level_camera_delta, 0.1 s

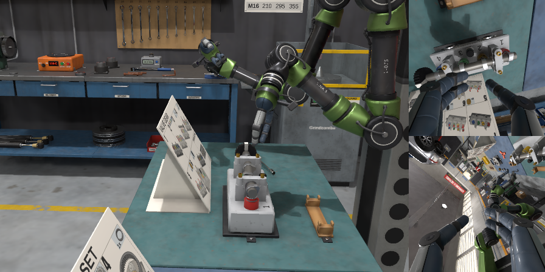R 39 153 1373, 17 -3 -99, 62 78 8, 28, tips 0 -23 145, 12 22 146, -12 22 147. L 152 353 1045, -19 98 -5, -35 -11 -93, 30, tips 0 24 145, 12 -23 147, -12 -23 146. Base. Camera 585, 0 32 95, 100 -1 0

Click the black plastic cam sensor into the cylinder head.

done
